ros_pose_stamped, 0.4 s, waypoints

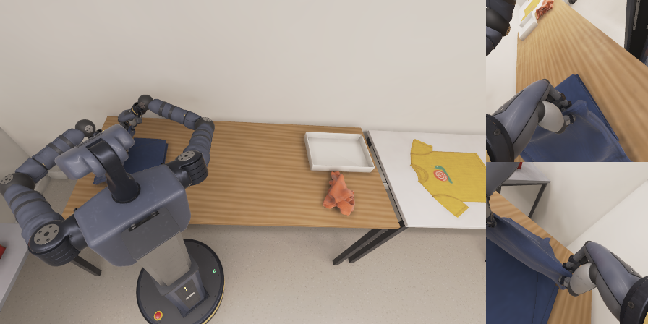R 634 -162 152, 9 10 -99, 57 81 14, 2, tips 15 30 123, 21 47 124, 4 47 126, -13 47 122, -28 49 110. L 467 -47 153, 8 11 -99, 57 81 14, 4, tips 14 -29 124, 21 -47 125, 3 -47 126, -13 -48 122, -27 -49 110. Base. Camera -426 -2 1152, 43 -42 -80, -63 -78 7
right_pose: {position: {x: 0.6343, y: -0.1618, z: 0.1523}, orientation: {x: 0.302, y: 0.951, z: 0.064, w: 0.029}}
right_gripper: {position: 0.0018}
right_thumb: {thumb_x: 0.0155, thumb_y: 0.0299, thumb_z: 0.1230}
right_index: {index_x: 0.0209, index_y: 0.0466, index_z: 0.1244}
right_middle: {middle_x: 0.0036, middle_y: 0.0468, middle_z: 0.1255}
right_ring: {ring_x: -0.0128, ring_y: 0.0468, ring_z: 0.1218}
right_little: {little_x: -0.0278, little_y: 0.0490, little_z: 0.1095}
left_pose: {position: {x: 0.4670, y: -0.0468, z: 0.1525}, orientation: {x: 0.301, y: 0.951, z: 0.066, w: 0.023}}
left_gripper: {position: 0.0035}
left_thumb: {thumb_x: 0.0145, thumb_y: -0.0286, thumb_z: 0.1237}
left_index: {index_x: 0.0213, index_y: -0.0469, index_z: 0.1245}
left_middle: {middle_x: 0.0033, middle_y: -0.0473, middle_z: 0.1257}
left_ring: {ring_x: -0.0127, ring_y: -0.0479, ring_z: 0.1216}
left_little: {little_x: -0.0271, little_y: -0.0489, little_z: 0.1096}
base: {forward: 0.0000, left: 0.0000, turn_left: 0.000}

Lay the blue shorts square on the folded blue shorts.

right_pose: {position: {x: 0.5785, y: -0.2470, z: 0.0884}, orientation: {x: 0.299, y: 0.943, z: 0.136, w: 0.051}}
right_gripper: {position: 0.0000}
right_thumb: {thumb_x: 0.0200, thumb_y: 0.0646, thumb_z: 0.1070}
right_index: {index_x: 0.0187, index_y: 0.0270, index_z: 0.1141}
right_middle: {middle_x: 0.0051, middle_y: 0.0359, middle_z: 0.1186}
right_ring: {ring_x: -0.0127, ring_y: 0.0474, ring_z: 0.1217}
right_little: {little_x: -0.0277, little_y: 0.0490, little_z: 0.1095}
left_pose: {position: {x: 0.4110, y: -0.1314, z: 0.0884}, orientation: {x: 0.298, y: 0.943, z: 0.138, w: 0.054}}
left_gripper: {position: 0.0000}
left_thumb: {thumb_x: 0.0195, thumb_y: -0.0671, thumb_z: 0.1064}
left_index: {index_x: 0.0179, index_y: -0.0265, index_z: 0.1136}
left_middle: {middle_x: 0.0054, middle_y: -0.0364, middle_z: 0.1190}
left_ring: {ring_x: -0.0125, ring_y: -0.0476, ring_z: 0.1212}
left_little: {little_x: -0.0270, little_y: -0.0488, little_z: 0.1096}
